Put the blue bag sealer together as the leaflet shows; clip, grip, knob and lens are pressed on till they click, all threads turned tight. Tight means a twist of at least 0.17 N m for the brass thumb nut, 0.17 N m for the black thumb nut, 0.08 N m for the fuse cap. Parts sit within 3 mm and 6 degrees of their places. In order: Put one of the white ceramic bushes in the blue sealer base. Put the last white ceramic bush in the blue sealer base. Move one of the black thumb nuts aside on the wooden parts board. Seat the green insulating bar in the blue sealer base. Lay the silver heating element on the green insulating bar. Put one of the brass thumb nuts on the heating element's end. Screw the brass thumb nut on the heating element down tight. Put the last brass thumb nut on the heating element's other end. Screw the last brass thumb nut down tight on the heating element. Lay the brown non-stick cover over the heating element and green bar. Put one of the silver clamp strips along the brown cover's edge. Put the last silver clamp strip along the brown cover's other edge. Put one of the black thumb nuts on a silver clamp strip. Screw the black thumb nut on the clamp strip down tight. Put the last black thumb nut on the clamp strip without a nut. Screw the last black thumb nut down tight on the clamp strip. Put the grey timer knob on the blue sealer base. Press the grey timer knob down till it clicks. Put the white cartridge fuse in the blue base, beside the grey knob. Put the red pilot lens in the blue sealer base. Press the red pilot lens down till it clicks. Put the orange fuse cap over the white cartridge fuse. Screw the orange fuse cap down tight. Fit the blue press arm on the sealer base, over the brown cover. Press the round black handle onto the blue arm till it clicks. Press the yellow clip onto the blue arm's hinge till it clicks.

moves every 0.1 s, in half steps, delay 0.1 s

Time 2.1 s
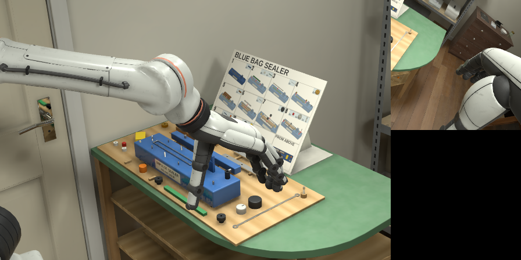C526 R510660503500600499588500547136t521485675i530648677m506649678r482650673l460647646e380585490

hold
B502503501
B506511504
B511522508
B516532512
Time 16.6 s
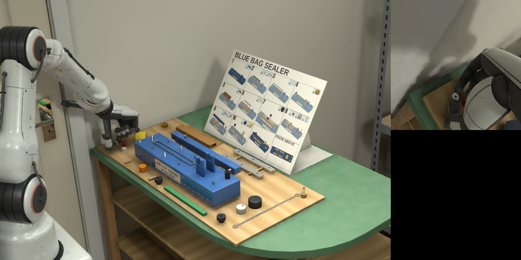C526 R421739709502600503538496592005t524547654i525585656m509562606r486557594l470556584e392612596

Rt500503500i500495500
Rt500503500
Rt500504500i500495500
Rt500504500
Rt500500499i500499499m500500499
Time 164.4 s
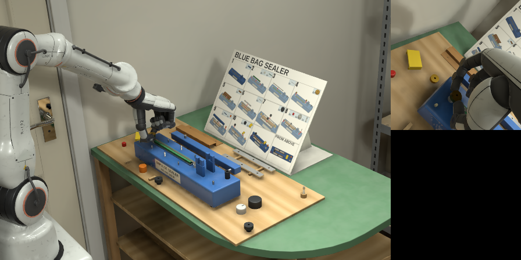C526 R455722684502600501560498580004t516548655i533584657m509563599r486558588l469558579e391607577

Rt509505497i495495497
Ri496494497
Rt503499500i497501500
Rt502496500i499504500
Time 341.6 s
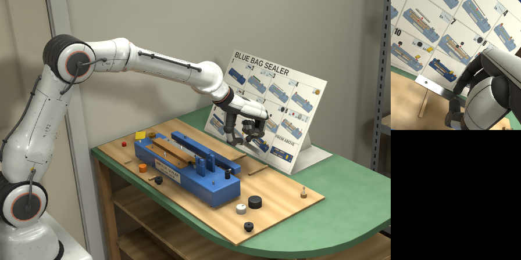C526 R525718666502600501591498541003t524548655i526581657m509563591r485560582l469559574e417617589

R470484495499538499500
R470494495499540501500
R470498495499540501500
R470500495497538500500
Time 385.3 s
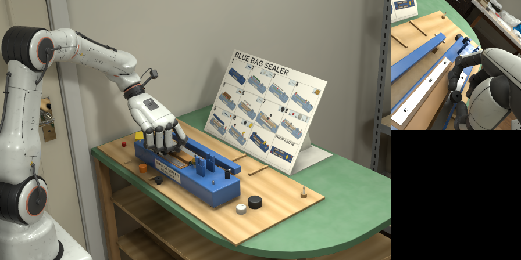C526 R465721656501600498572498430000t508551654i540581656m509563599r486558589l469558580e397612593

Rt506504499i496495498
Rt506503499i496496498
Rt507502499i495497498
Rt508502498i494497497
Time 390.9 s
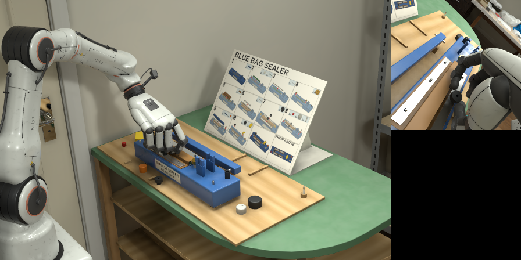C526 R465721656501600498572498430007t509546654i539585657m509563599r486558589l469558580e397612593

Rt504508499i497493498
Rt506508499i495492498
Rt506504499i496495498
Rt506503499
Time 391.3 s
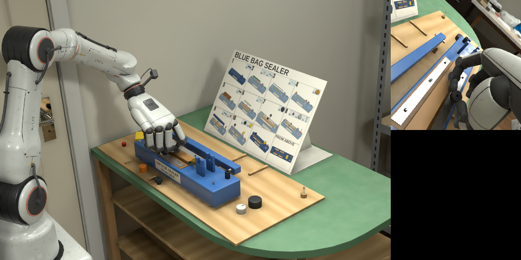C526 R465721656501600498572498430000t510553654i539579656m509563599r486558589l469558580e397612593

Rt507502499i496497498
Rt508502498i495497497
Rt509502498i494498498
Rt510503497i494497497
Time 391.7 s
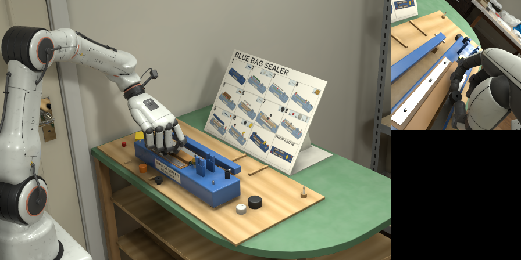C526 R465721656501600498572498430002t513549654i535582657m509563599r486558589l469558580e397612593

Rt510504498i494496498
Rt509505498i494495498
Rt508506498
Rt504499499i497501499
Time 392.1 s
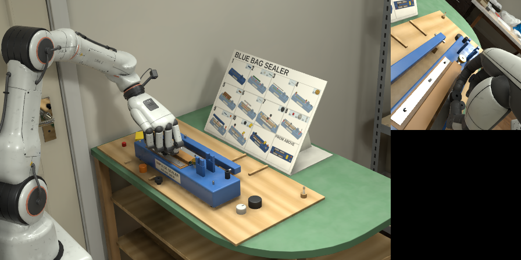C526 R465721656501600498572498430007t522546655i526585657m509563599r486558589l469558580e397612593

Rt502496499i499504499
Rt501496499i501505499
Rt496497500i505503500
Rt489501500i510499500
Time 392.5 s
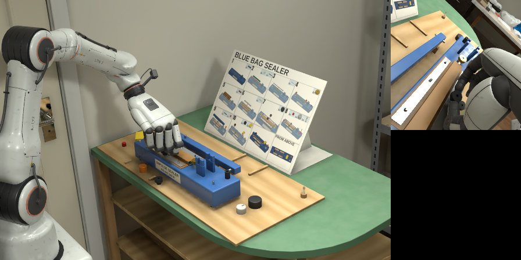C526 R465721656501600498572498430013t524542654i526590656m509563599r486558589l469558580e397612593

Rt485505500i513495500
Rt487507500i511493500
Rt495507500i505493500
Rt502508499i499493499
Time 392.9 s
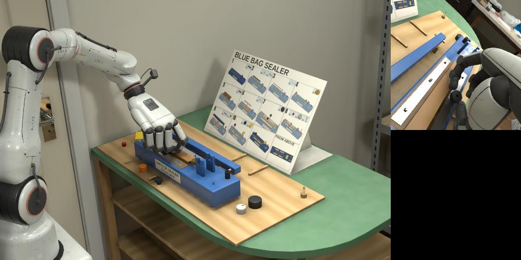C526 R465721656501600498572498430005t507547654i541584656m509563599r486558589l469558580e397612593

Rt506509499i495492498
Rt506506499
Rt506504499i496495498
Rt507503499i496496498
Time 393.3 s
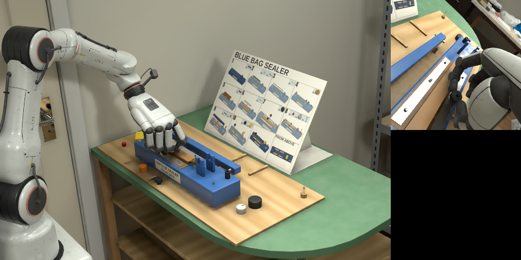C526 R465721656501600498572498430000t510552654i539580657m509563599r486558589l469558580e397612593

Rt508502498i495497497
Rt509502498i494497497
Rt510503498i494497497
Rt510504498i493496497
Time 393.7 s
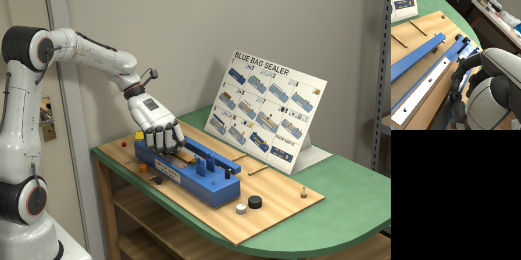C526 R465721656501600498572498430003t514548655i534583657m509563599r486558589l469558580e397612593

Rt510505497i494496497
Rt509505497i495495497
Rt505506497
Rt503503498i500497498
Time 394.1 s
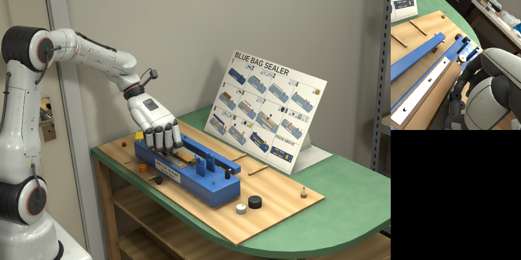C526 R465721656501600498572498430008t523546654i525586657m509563599r486558589l469558580e397612593

Rt501498500i500502500
Rt501495500i500504500
hold
hold
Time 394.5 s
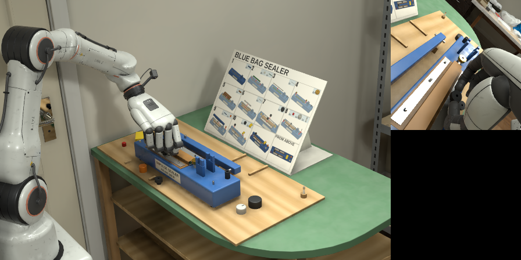C526 R465721656501600498572498430014t524541654i525590657m509563599r486558589l469558580e397612593

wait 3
Rt500501500i499501500m500499505r500500503l500499502
Ri499502500m500499507l501498504
Rt501503500i500499500r500499505l501497505
Rt501506501i501495500
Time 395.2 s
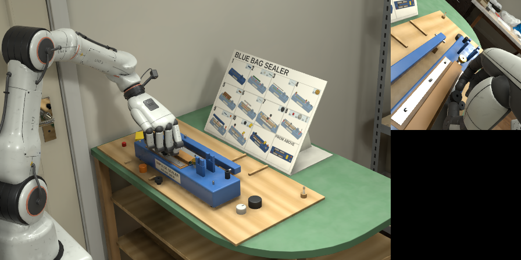C526 R465721656501600498572498430015t524541654i524592657m509562604r486558591l470557583e397612593

hold
Rt499500500i501495500
Rt500499499i500499499r500500499
Rt500502498i500497498m500500498r500500497l500501498
Rt501505498i501495497m500499495r500500496l501500496
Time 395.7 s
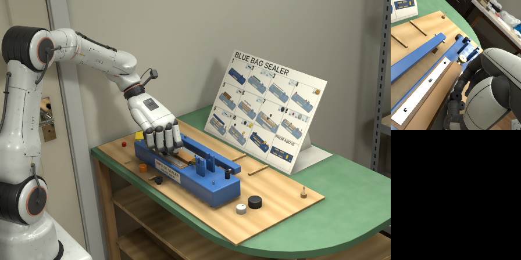C526 R465721656501600498572498430010t524543655i525587657m509562605r486557594l470555585e397612593

Ri501495498r500500496l501501496
Rt501505498i501495498m500500495r499500496l501501496
Rm500500495r499500496l501501496
Rt500505499r500500496
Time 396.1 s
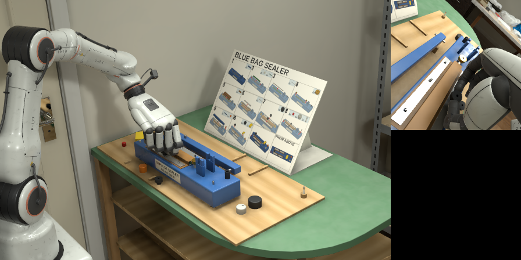C526 R465721656501600498572498430008t525545654i526587656m509561600r486557589l470556580e397612593

Rm500500496r500501496l500501497
Rm500500496r500501496l500501497
hold
Rm500501496r500501497l500501497
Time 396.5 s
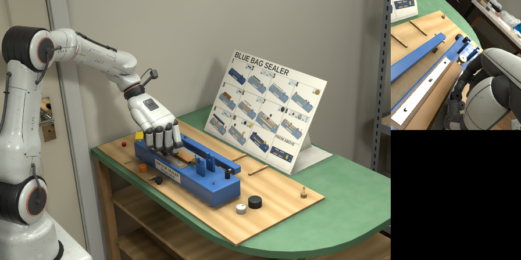C526 R465721656501600498572498430008t525545654i525587656m509562593r486558583l470558576e397612593

hold
Rm500501497r499502498l500501498
hold
hold
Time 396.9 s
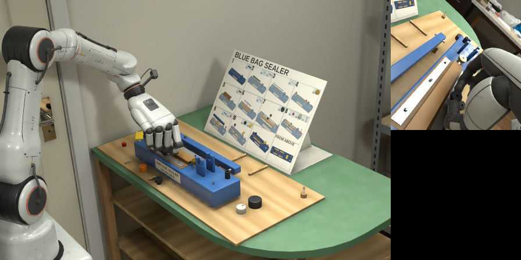C526 R465721656501600498572498430009t525545654i525587656m509563589r486560580l469560572e397612593

Rm500501500r500502499l500501499
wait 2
Ri501496498m500500501r500499501l500499501
Rt500497500i500503500m500499503r500499503l500499502
Rt499495500i500505500m500499504r500499504l501499503
Rt495496500i505503500m500499504l501499503
Rt489500500i510500500m500500503r500499503
